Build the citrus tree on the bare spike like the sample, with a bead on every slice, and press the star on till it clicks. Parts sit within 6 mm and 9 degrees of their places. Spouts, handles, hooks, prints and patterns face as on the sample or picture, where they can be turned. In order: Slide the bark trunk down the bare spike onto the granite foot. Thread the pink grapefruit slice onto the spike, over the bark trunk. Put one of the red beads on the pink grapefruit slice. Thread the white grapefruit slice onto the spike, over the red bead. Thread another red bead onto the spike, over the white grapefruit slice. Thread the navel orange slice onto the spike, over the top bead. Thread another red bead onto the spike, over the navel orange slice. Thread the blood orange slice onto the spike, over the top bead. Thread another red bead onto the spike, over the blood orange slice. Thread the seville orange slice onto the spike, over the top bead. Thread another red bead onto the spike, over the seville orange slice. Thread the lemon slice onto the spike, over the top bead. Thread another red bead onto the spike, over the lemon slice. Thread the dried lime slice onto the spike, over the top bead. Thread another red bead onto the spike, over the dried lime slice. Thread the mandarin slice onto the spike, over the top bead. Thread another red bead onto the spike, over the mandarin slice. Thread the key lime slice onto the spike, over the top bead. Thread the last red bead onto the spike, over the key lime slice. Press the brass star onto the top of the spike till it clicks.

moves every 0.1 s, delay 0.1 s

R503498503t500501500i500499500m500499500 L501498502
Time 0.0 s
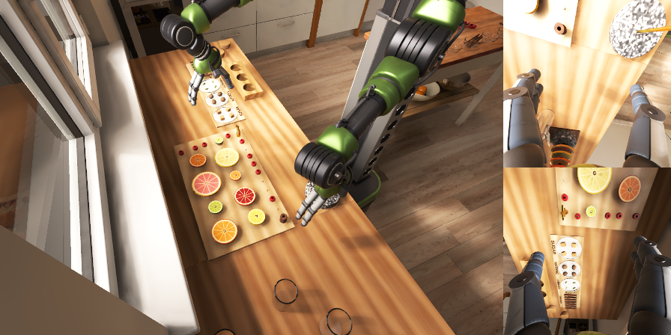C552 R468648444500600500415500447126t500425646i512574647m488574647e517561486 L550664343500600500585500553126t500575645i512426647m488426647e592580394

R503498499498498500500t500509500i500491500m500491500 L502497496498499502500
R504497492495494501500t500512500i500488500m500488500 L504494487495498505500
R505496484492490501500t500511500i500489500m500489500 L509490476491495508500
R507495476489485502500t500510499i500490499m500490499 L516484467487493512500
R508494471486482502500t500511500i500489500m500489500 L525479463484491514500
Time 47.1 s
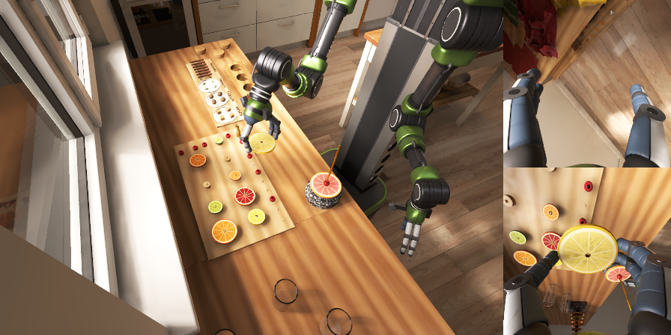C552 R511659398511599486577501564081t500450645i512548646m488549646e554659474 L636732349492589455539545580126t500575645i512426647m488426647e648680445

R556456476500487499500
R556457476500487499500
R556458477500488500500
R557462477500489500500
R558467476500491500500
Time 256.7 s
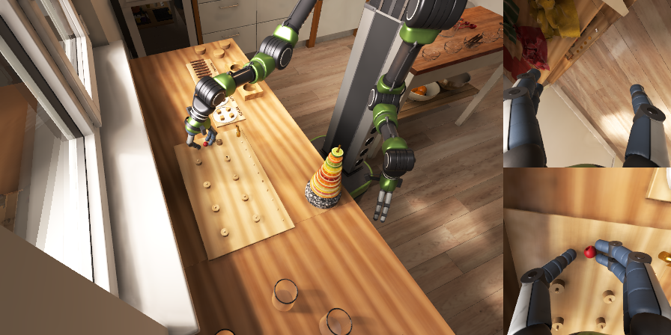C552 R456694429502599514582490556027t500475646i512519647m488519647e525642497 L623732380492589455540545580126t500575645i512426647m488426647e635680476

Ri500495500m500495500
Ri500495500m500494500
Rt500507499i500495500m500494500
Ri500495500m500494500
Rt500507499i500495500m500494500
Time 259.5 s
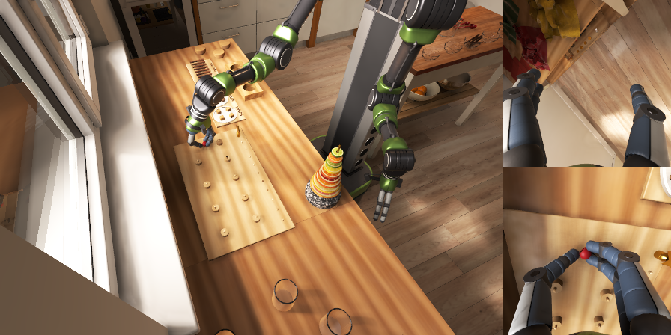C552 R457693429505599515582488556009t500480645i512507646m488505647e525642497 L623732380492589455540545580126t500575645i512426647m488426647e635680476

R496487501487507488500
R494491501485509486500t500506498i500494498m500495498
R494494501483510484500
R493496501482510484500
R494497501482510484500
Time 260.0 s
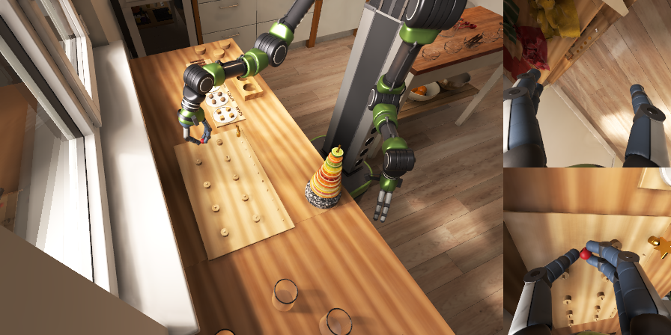C552 R455689429521598496585484550009t500480645i512507647m488505647e520641500 L623732380492589455540545580126t500575645i512426647m488426647e635680476

R494498501482510484500
R494499501482510484500
R495500501482510484500
R495501501482510484500
R495501501482510484500
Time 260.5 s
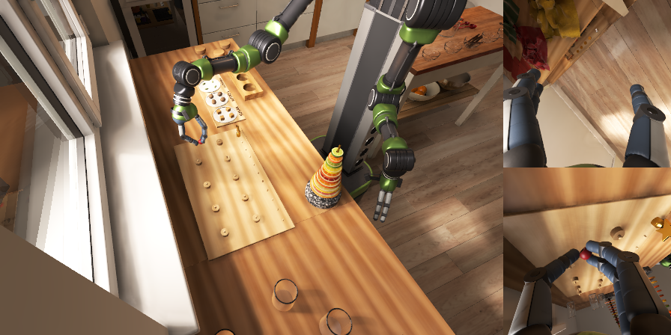C552 R453688428540586468587475543009t500480645i512507647m488505647e514641507 L623732380492589455540545580126t500575645i512426647m488426647e635680476

R495502500482510484500
R495502500482510483500
R495503500482510483500
R495503501482510484500
R495505501483510486500
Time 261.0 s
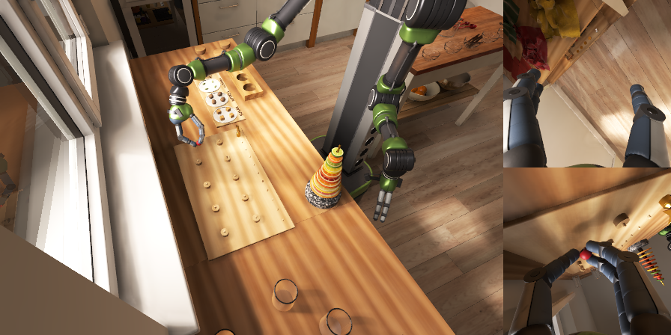C552 R452689427551567446586467539009t500480645i512507647m488505647e511641512 L623732380492589455540545580126t500575645i512426647m488426647e635680476

R497507501486509487500
R498512501490506491500
R499515501494504494500
R500512501
R501507501
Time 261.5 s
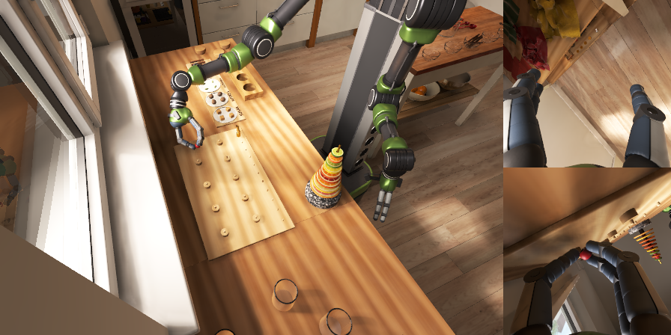C552 R450692427553551432584460537009t500480645i512507647m488505647e508641515 L623732380492589455540545580126t500575645i512426647m488426647e635680476

hold
hold
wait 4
R502499500
hold
hold
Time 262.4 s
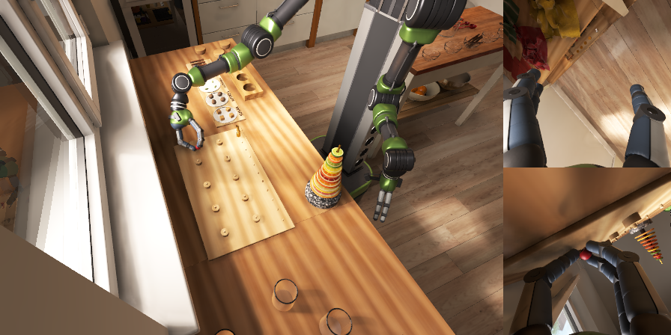C552 R450694426553550432584460536009t500480645i512507647m488505647e508641515 L623732380492589455540545580126t500575645i512426647m488426647e635680476

Rt500503500i500497499m500497499
Rt500501500i500499500m500499500
Rt500498500i500502500m500502500
Rt500497500i500503500m500503500
Rt500496500i500504500m500504500
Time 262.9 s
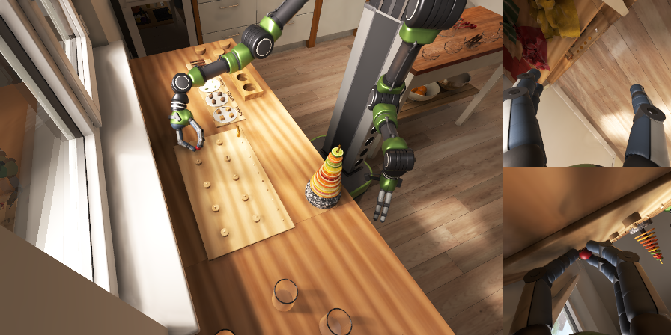C552 R450694426553550432584460536011t500479646i512508647m488506647e508641515 L623732380492589455540545580126t500575645i512426647m488426647e635680476

Rt500492500i500512500m500513500
Rt500490500i500512500m500515500
Rt500489500m500512500
Rt500490501
Rt500490501
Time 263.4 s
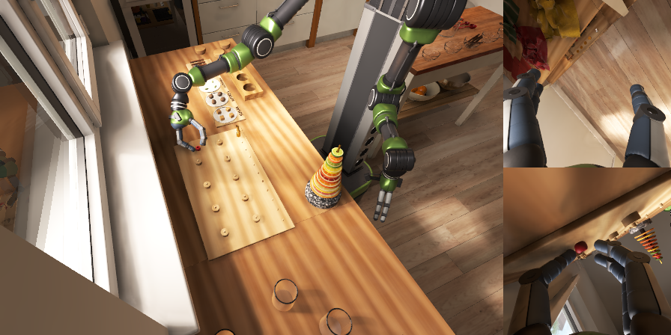C552 R451693426553550431584460536030t500473644i512521647m488521647e508641515 L623732380492589455540545580126t500575645i512426647m488426647e635680476

Rt500490501
hold
R500501501
Rt500490502
R500501501500500500500
Rt500490502
Rt500490502
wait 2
R500492501t500485501i500504500m500504500
R500483500501500502500
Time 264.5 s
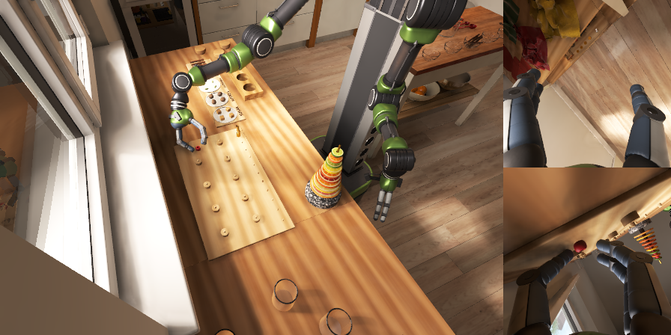C552 R451693426553550431584460537034t500470645i512522647m488522647e508641515 L623732380492589455540545580126t500575645i512426647m488426647e635680476

R500481500505499505500t500485501
R501483499509497509500t500498500
R502488499514496513500t500510500
R502491498516495516500t500514499
R502494498518494518500t500514499
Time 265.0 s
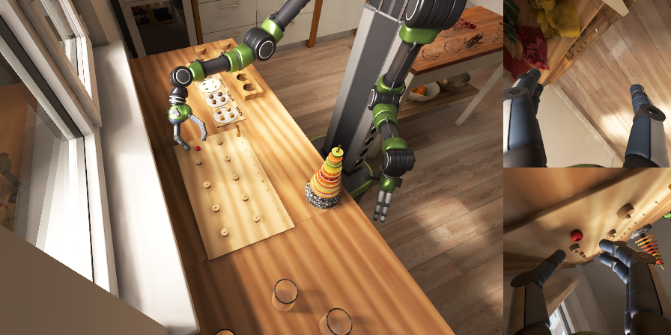C552 R450688426550561438587465535047t500462646i512526647m488526647e510643515 L622732380492589455540545580126t500575645i512426647m488426647e635680476

R501496498518494518500
R501497498519494519500
R501497498519494519500
R502498498519494519500
R503498498518494518500
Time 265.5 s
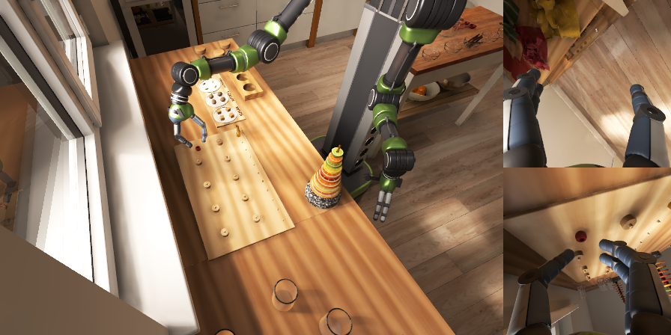C552 R450688426534586462591480536036t500472645i512526647m488526647e514642507 L623732380492589455540545580126t500575645i512426647m488426647e635680476

R502499498517495517500
R502499498515495515500
R502499499513496513500
R501499499512496512500
R501499499511497511500
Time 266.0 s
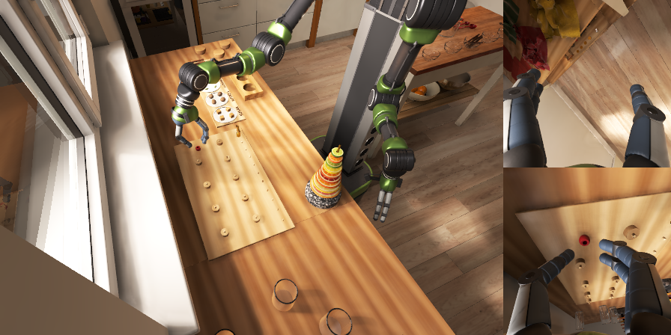C552 R450688425518597482592490539036t500472645i512526647m488526647e519641502 L623732380492589455540545580126t500575645i512426647m488426647e635680476

R501499499511497511500
R502500499511497511500
R502500500510497510500
R502499500508497507500
hold
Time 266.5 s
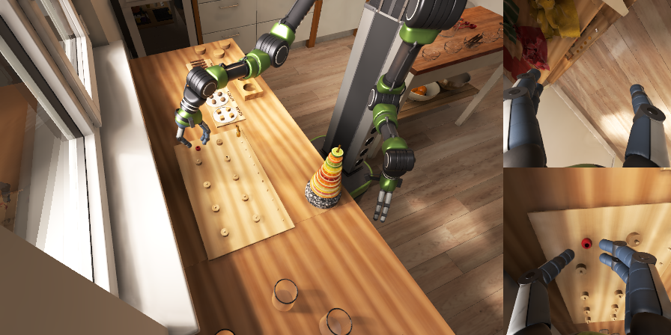C552 R450688425505600496591497542036t500472645i512526647m488526647e522640498 L623732380492589455540545580126t500575645i512426647m488426647e635680476

R500499501502499502500
hold
hold
R501499501
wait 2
R501509501t500505500i500494500m500494500
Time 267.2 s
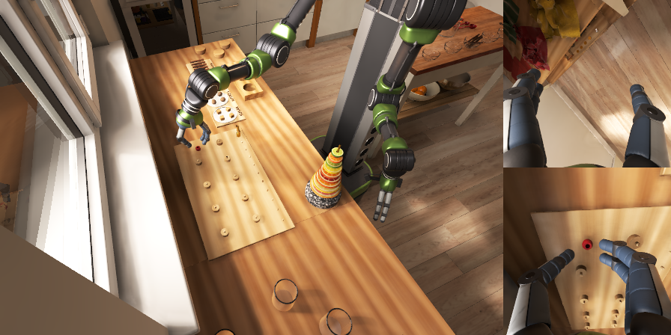C552 R450688425503600498591498542036t500472645i512526647m488526647e522640498 L623732380492589455540545580126t500575645i512426647m488426647e635680476

R501517501
R501521502t500505500i500494500m500494500
R501518502t500505500i500494500m500494500
R501511502t500505500i500494500m500494500
Rt500505500i500494500m500494500
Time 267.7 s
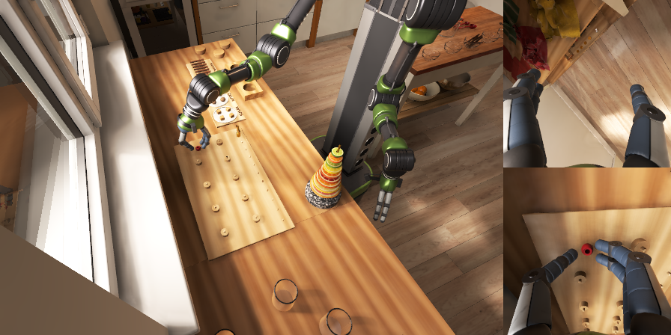C552 R450693425503600498591498542024t500478645i512519647m488519647e522641498 L623732380492589455540545580126t500575645i512426647m488426647e635680476

R500502501t500505500i500494499m500494499
Rt500505500i500494499m500494499
Rt500505500i500494500m500494500
Rt500503500i500495500m500495500
Rt500502499i500499499m500499499
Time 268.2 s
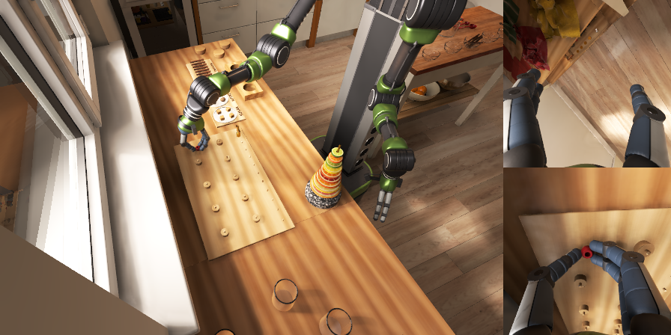C552 R450695425503600498591498542010t500484646i512512647m488511647e522641498 L623732380492589455540545580126t500575645i512426647m488426647e635680476

Rt500505498i500497498m500498498
Rt500508497i500496498m500497498
R501498501t500507497i500496498
R502487501i500495498m500496498
R505473500m500495498
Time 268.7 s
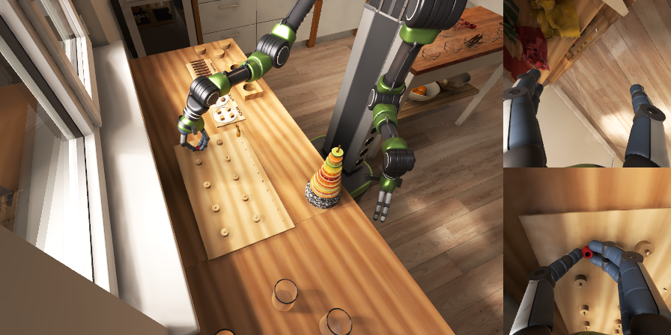C552 R450695425503600498591498542009t500485645i512511647m488511646e522641498 L623732380492589455540545580126t500575645i512426647m488426647e635680476

R516460494500498500500
R530455488499496500500
R545456482499493500500
R554459478499492500500
R560462475500491500500
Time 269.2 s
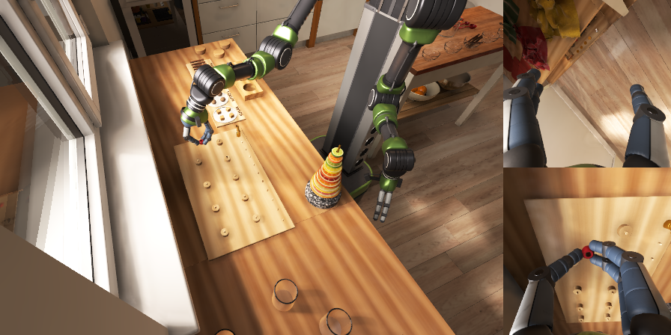C552 R457682422503600497589499545008t500486645i512512647m488511646e525642497 L623732380492589455540545580126t500575645i512426647m488426647e635680476

R562464474500491500500
R563465474500491499500
R564465474500491499500
R564465474499491499500
R564465474499491499500
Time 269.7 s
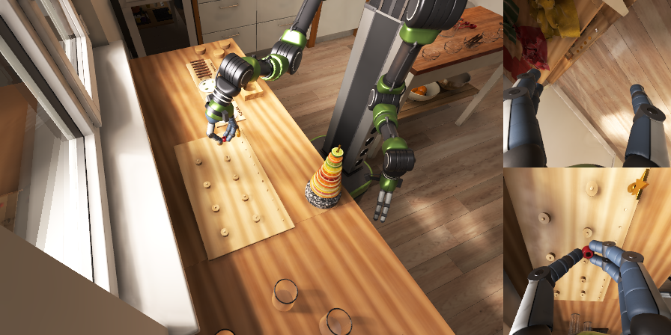C552 R483667410503600497583499556008t500486645i512512647m488511646e537644490 L623732380492589455540545580126t500575645i512426647m488426647e635680476

R563465474499490499500
R563464474499490499500
R563464474499490500500
R563464474499491500500
R563465474500491500500
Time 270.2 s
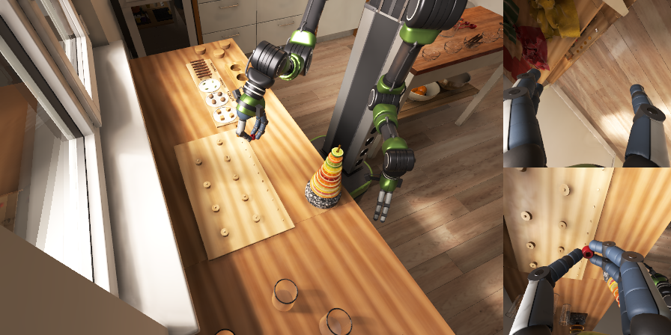C552 R507654400504600496575499566008t500486645i512512647m488511646e547640483 L623732380492589455540545580126t500575645i512426647m488426647e635680476

R563464474500491499500
R563465474500491499500
R563465474499491499500
R563464474499491499500
R563465475499491500500t500505499i500493498
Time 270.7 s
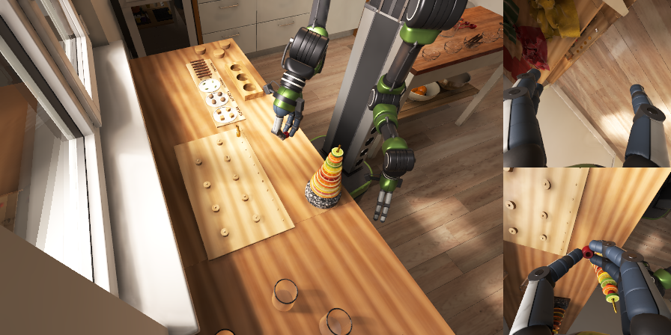C552 R531641389505600497566499575008t500486645i512512647m488511646e557631474 L623732380492589455540545580126t500575645i512426647m488426647e635680476

R561469475499492500500
R558475477499493500500
R552482479499495499500
R544489483499496499500
R534494487
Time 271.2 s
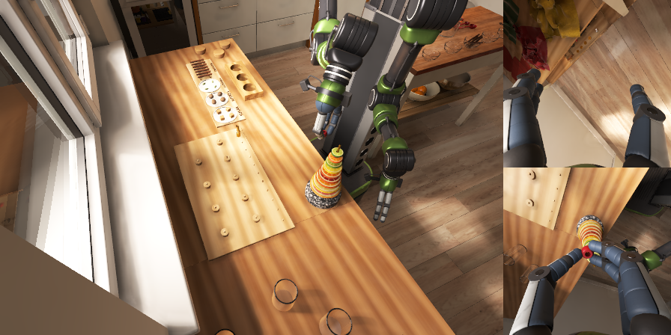C552 R551631380505600497559500581008t500485645i512511647m488510646e566622469 L623732380492589455540545580126t500575645i512426647m488426647e635680476

R525497491
R516499495
hold
hold
hold
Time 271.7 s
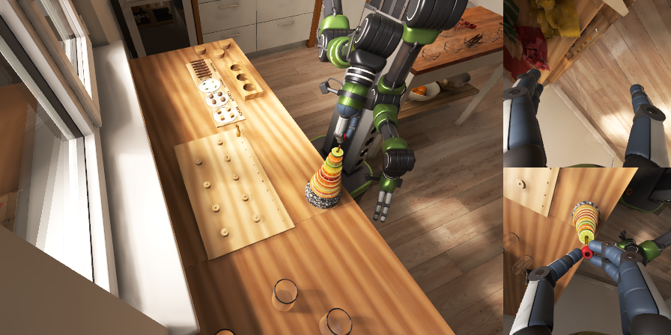C552 R561630376506600496558500582008t500485646i512511647m488510646e571619467 L623732380492589455540545580126t500575645i512426647m488426647e635680476

Rm500497499
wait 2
Rt500505498i500495497
Rt500504499i500496498m500498500
R499499502
hold
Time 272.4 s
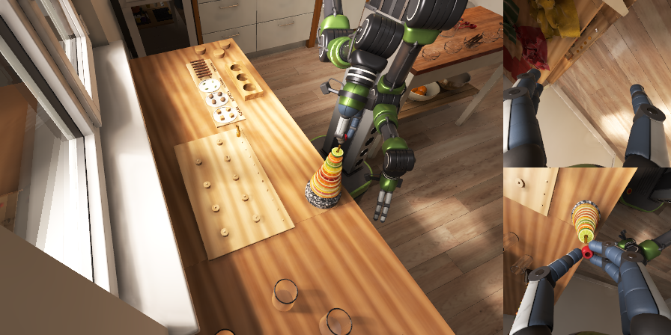C552 R562630376506600496558500582009t500485646i512511646m488511646e571619467 L623732380492589455540545580126t500575645i512426647m488426647e635680476

hold
R499505502
R498511501
R498515501
R499516501
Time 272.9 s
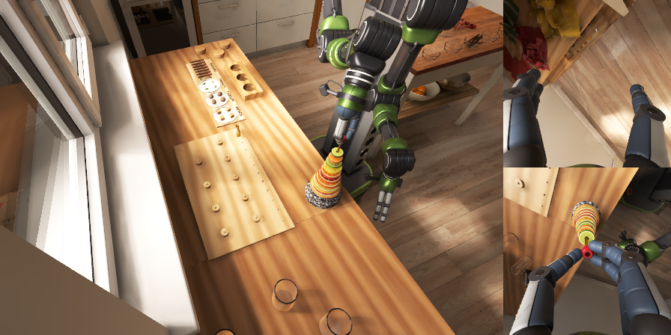C552 R561633376506600496558500582009t500485646i512511646m488511647e570620467 L623732380492589455540545580126t500575645i512426647m488426647e635680476

R500516502
R500517502500500501500
R501518502
R500518502
R500514502
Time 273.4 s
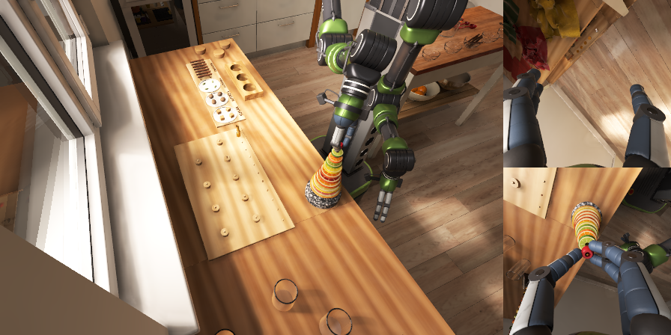C552 R561639376506600496558500582009t500485646i512511646m488511647e571623469 L623732380492589455540545580126t500575645i512426647m488426647e635680476

Rt500505498m500497498
Ri500495498
Rt500506498m500496498
hold
hold
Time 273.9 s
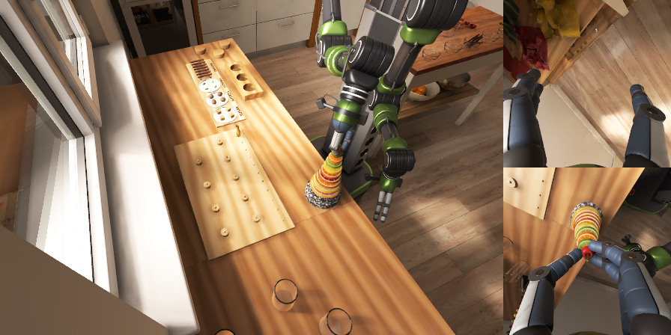C552 R561641376505600496558500582008t500485646i512511646m488511646e571625469 L623732380492589455540545580126t500575645i512426647m488426647e635680476

R500498502t500503499i500497499m500498499
R499496503t500499500i500500501m500500501
R494490508t500498500i500502500m500502500
R486486516t500497500i500503500m500503500
R472490529500502500500t500497499i500504499m500504499
R460500540500504499500t500495499i500508500m500506499
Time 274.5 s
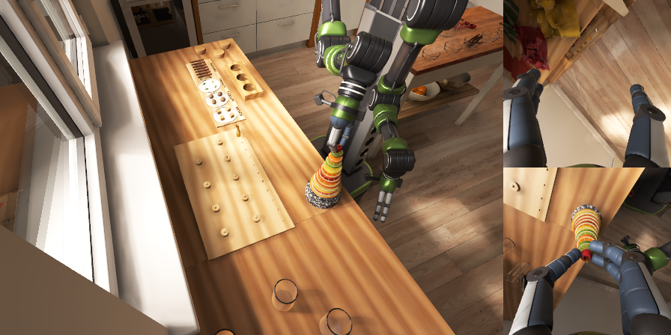C552 R558639378505600496558500582014t500482646i512513646m488514647e570626470 L623732380492589455540545580126t500575645i512426647m488426647e635680476

R452514547501507499500t500496500m500506500
R449524550502510499500
R449530550503512500500
R449533550503513500500
R449533549503513500500i500501500
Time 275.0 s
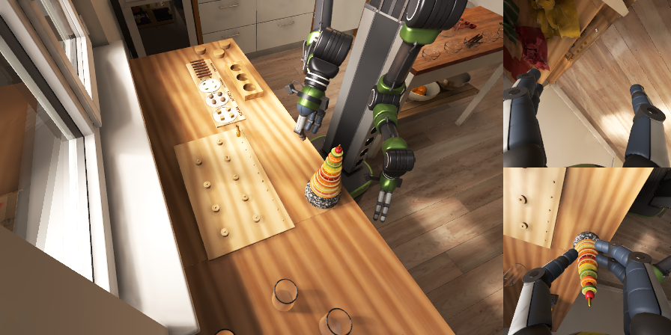C552 R540645395506600497566498575025t500478646i512520646m488519646e561639478 L623732380492589455540545580126t500575645i512426647m488426647e635680476

R448534550503513499500m500501500
R448534550503513499500
R448534550503513499500
R449534550503513500500
R449534549503513500500
